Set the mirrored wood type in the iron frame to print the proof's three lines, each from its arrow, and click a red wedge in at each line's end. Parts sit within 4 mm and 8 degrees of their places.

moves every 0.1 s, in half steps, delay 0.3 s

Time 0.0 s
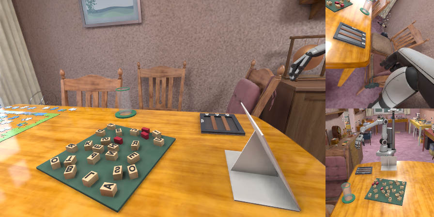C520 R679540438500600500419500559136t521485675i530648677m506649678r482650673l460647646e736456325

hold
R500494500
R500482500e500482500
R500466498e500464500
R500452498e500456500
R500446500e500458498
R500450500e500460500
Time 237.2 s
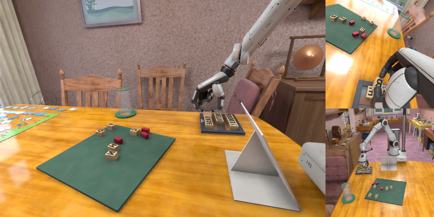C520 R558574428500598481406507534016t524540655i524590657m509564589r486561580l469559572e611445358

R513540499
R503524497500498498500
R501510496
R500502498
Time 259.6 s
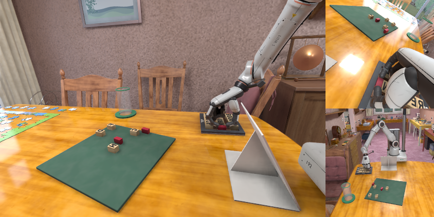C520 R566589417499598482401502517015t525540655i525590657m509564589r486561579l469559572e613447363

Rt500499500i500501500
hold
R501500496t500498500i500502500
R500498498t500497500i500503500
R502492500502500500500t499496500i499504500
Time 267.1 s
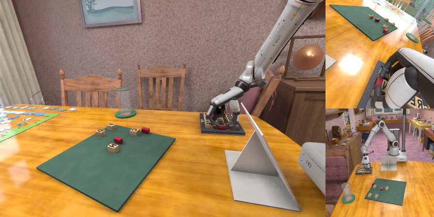C520 R567589418498599483402501517015t524542655i525592657m509564589r485561580l469559572e613447363

R500488498i499504499m500499508r501498505l499499505
R499476498m500500508r501496506l501495506
R488464497502502500500m500500508r501499507l501497507
R474456498500504500500m500499507r500499506l501500504
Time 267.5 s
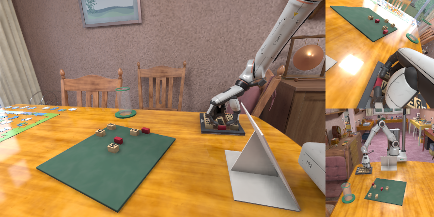C520 R567587418498599483401501517020t524538655i524596657m509563595r486559584l468559575e614447362

R445458499500506500500m500499506r499501505l501501504
R418470499500508500500r499500503
R396484498500512500500
R384492497500514500500r500500501l500499501
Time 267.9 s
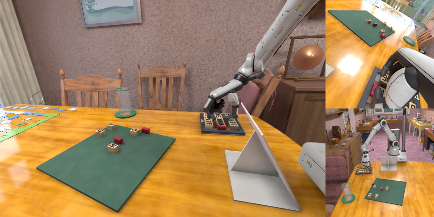C520 R558578418497599484402500520021t524536655i524597656m509562604r486557592l469556583e612443356

R376498496500514502500r500500501
R373500497501514502500
R373502499501514502500
R373500497501516502500
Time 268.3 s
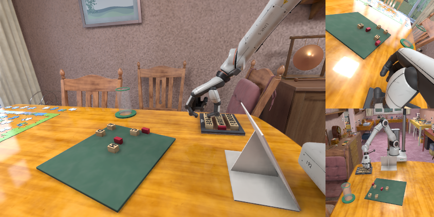C520 R536577417497598482404502528021t524536655i524597656m509562605r486557593l469555584e603444355

R375500498503516503500
R375500498503514503500i500499500
R375504498503514503500
R381508499501514502500
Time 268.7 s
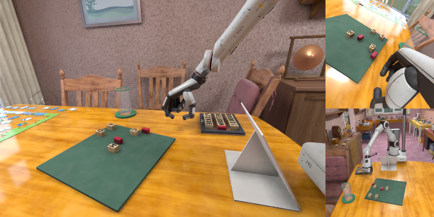C520 R509577417495598483408502538021t524537655i524597656m509562605r486557594l469555584e592449356

R398516499501512504500
R420526500503510505500
R451536499503508503500
R476538498
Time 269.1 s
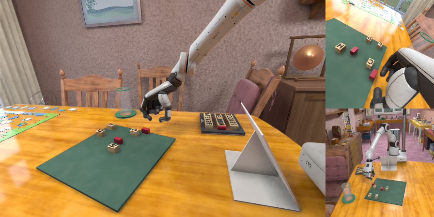C520 R481580417493598483412502547021t524537655i524596656m509562605r486557594l469555584e579456358

R492532500
R500522502
hold
hold
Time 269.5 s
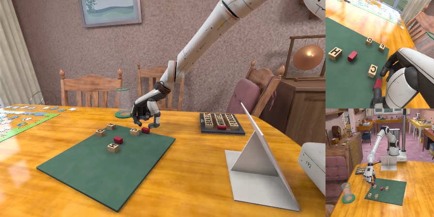C520 R476587416493598484413502550021t524537655i524596656m509562605r486557594l469555584e573462359

R502498499
hold
hold
hold
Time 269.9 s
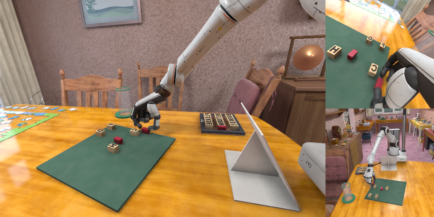C520 R476589417492598484413501550021t524537655i524596656m509562605r486557594l469555584e573462360

hold
R502496499
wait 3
R502500499
R502502499500500502500
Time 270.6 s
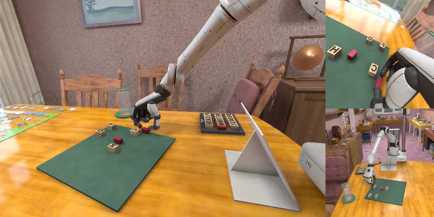C520 R476588417492598485413501550021t524537655i524596656m509562605r486557594l469555584e573462360

hold
hold
hold
Rt501505499i501495500
hold
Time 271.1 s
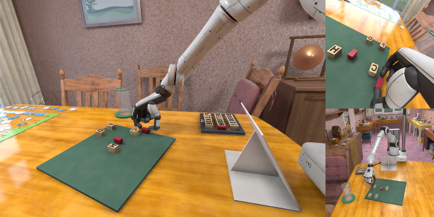C520 R476589417491598484413500550021t524537655i524596656m509562605r486557594l469555584e573462360

Ri501495500
Rt500502500i500495500
Rt500500499i500497498l501500500
R502496499t500506497i501492496m500500496r500500496l501501497
R502486499t501513495i502487494l501501496
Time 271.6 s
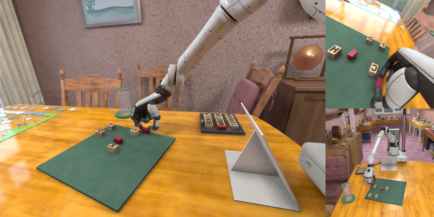C520 R476589417491598484413500550015t524540655i525591657m509562605r486557594l469555584e573462360

R502472499t501515494i502487494m500500495r500500496
R504454499t502517494i503485494m500500495r500500496l501501496
R515444499500498500500r500500496
R539444501499494498500m500500496r500501496l501501497
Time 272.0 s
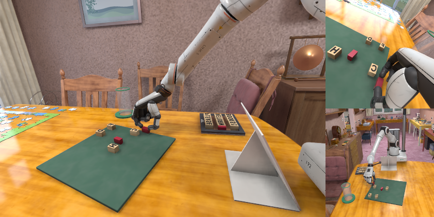C520 R476585417491598484413500550015t524540655i525590656m509562600r486557589l470556580e574461359

R566454501499492498500t502517493m500500496r500501496l500501497
R596470502497488497500
R619484501497484495500m500500496r500501496l500501497
R631492502495482495500
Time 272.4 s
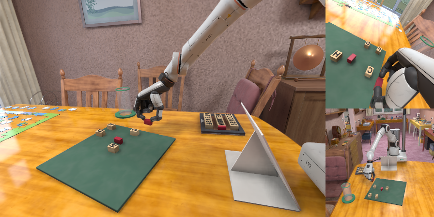C520 R487575417492598484411501546015t524540655i525590657m509562594r486558584l470558576e581454356

R635496501495482495500m500501497r499501497l500501498
R635500503495480495500
R635500501496480493500m500502498r499502498l500501499
R633502502494482492500
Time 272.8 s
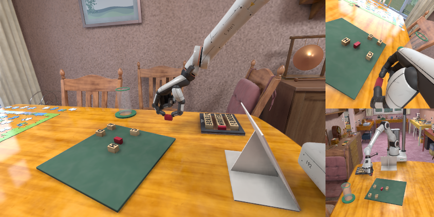C520 R514573418497598482406503535015t524540655i525590657m509563590r486559581l469559573e594447355

R627508501496482493500
R607522500496484493500
R582532499496488493500
R551542500497492495500
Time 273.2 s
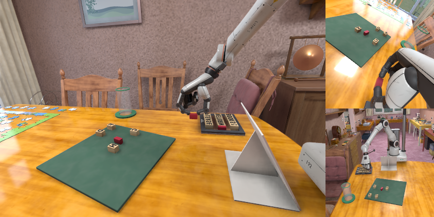C520 R542574419502598480403507522016t524540655i525590657m509564589r485560579l469560572e604444355

R527546500
R509538498
R502524499
R500510498500500498500
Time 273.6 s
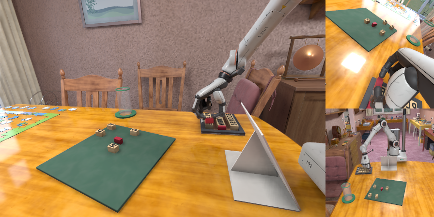C520 R552582419505598479402509518016t524540655i525590657m509564589r485560579l469560572e606447360

hold
hold
hold
R502500500
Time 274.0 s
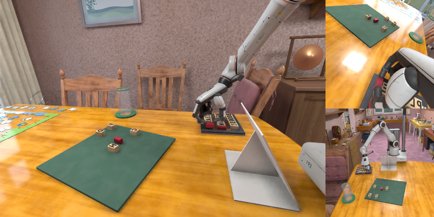C520 R552586419506598479402510517016t524540655i525590657m509564589r485560579l469560572e606448362

R501502502502502499500
R503506505504502499500
R503506505504502499500
R500504502
R498502501
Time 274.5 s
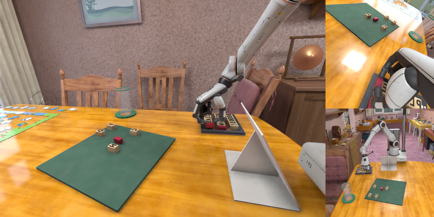C520 R553587420507598480402510519016t524540655i525590657m509564589r485560579l469560572e606448362

R500504500501500506500
R503506497502500511500
R507508497504500511500
R507508497502500511500
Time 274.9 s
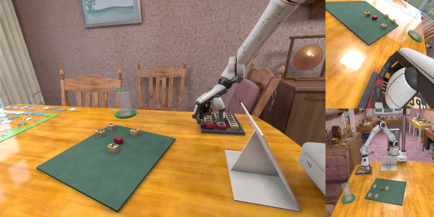C520 R552588420505598481402509519016t524540655i525590657m509564589r485560579l469560572e606449363

R503506497501500506500
hold
hold
hold
